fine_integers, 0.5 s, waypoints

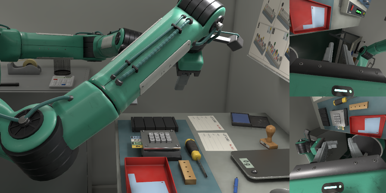R 650 -226 326, -4 66 -75, 0 -75 -66, 55. L 556 -98 228, 1 -82 -57, 0 -57 82, 24. Base. Camera 485 -1105 559, 10 95 -31, 100 -9 3
65005,-22604,32617,-24171,-217,478,5489,55583,-9783,22755,21750,53,75,2373,0,0,0

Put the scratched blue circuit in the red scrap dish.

done
